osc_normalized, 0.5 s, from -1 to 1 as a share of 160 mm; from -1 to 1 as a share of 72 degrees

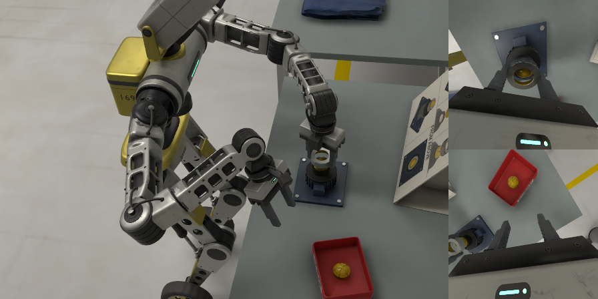R 419 -365 188, 36 -14 -92, -37 -93 0, 57. L 478 -112 106, 0 0 -100, 92 -39 0, 58. Base. Camera 596 -1172 1315, -24 64 -73, 97 24 -11

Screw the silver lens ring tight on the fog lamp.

[0.000, 0.000, 0.000, 0.000, 0.000, 0.000, -0.04, 0.004, 0.004, -0.107, 0.000, 0.000, 0.000, 0.12, 0.000, 0.000, 0.000]
